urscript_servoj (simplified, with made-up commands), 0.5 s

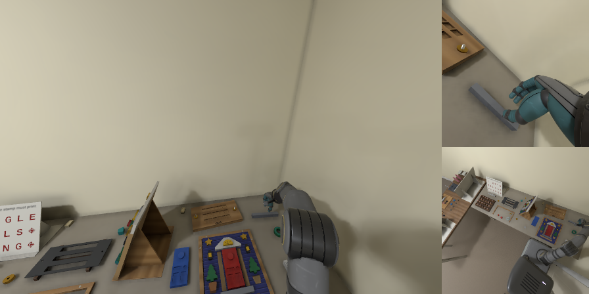R joints 20 27 -8 92 35 30 -48, 557 -191 63, 0 0 -100, 100 -8 0, 24, tips 13 21 105, 20 58 106, 5 57 105. Torso joints 415. Base. Camera 31 143 643, 91 -15 -39, -17 -99 0
servoj([0.3500, 0.4754, -0.1465, 1.6117, 0.6180, 0.5235, -0.8374])
rq_move(179)
set_thumb([0.013, 0.021, 0.105])
set_index([0.020, 0.058, 0.106])
set_middle([0.005, 0.057, 0.105])
set_torso([0.415])
set_base([0.000, 0.000, 0.0000])

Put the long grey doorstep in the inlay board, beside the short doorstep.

servoj([0.3759, 0.5196, -0.0880, 1.6646, 0.6736, 0.4232, -0.9040])
rq_move(180)
set_thumb([0.013, 0.021, 0.104])
set_middle([0.006, 0.057, 0.105])
set_base([0.000, 0.000, 0.0001])
